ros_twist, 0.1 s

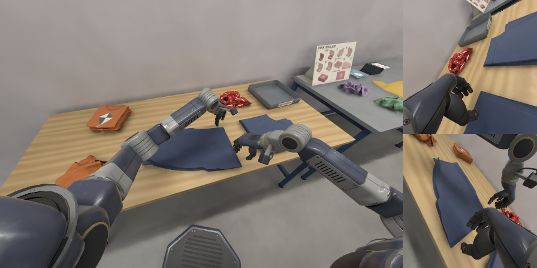R 460 -120 922, 2 1 -100, 60 80 2, 39, tips 15 20 124, 21 74 125, 4 74 125, -12 75 122, -27 76 109. L 658 -7 921, 3 0 -100, -93 36 -3, 39, tips 15 -20 124, 21 -74 125, 4 -74 125, -12 -75 122, -28 -76 110. Base. Head 9 49. Camera 111 11 1430, 65 10 -75, 15 -99 0

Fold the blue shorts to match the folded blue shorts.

right_twist: {linear: {x: 0.004, y: 0.021, z: -0.075}, angular: {x: -0.03, y: 0.08, z: 0.68}}
right_gripper: {position: 0.039}
right_thumb: {thumb_x: 0.000, thumb_y: 0.000, thumb_z: 0.000}
right_index: {index_x: 0.000, index_y: 0.000, index_z: 0.000}
right_middle: {middle_x: 0.000, middle_y: 0.000, middle_z: 0.000}
right_ring: {ring_x: 0.000, ring_y: 0.000, ring_z: 0.000}
right_little: {little_x: 0.000, little_y: 0.000, little_z: 0.000}
left_twist: {linear: {x: 0.031, y: -0.033, z: -0.068}, angular: {x: 0.00, y: 0.00, z: 0.00}}
left_gripper: {position: 0.040}
left_thumb: {thumb_x: 0.000, thumb_y: 0.000, thumb_z: 0.000}
left_index: {index_x: 0.000, index_y: 0.000, index_z: 0.000}
left_middle: {middle_x: 0.000, middle_y: 0.000, middle_z: 0.000}
left_ring: {ring_x: 0.000, ring_y: 0.000, ring_z: 0.000}
left_little: {little_x: 0.000, little_y: 0.000, little_z: 0.000}
cmd_vel: {linear: {x: 0.000, y: 0.000}, angular: {z: 0.00}}
head: {pan: 0.00, tilt: 0.00}
